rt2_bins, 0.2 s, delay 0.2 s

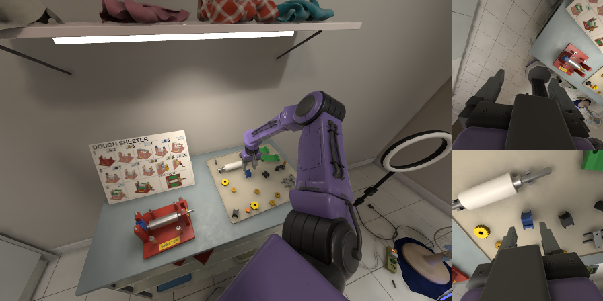R 442 -532 81, 0 0 -100, -47 -88 0, 49. L 550 301 475, 0 0 -100, 0 -100 0, 94. Base. Head -42 42. Camera 112 -56 717, 55 -50 -67, -67 -74 0

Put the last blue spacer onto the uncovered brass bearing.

0 129 128 121 128 128 128 121 128 128 128 128 128 128 0 128 128 128 128 128
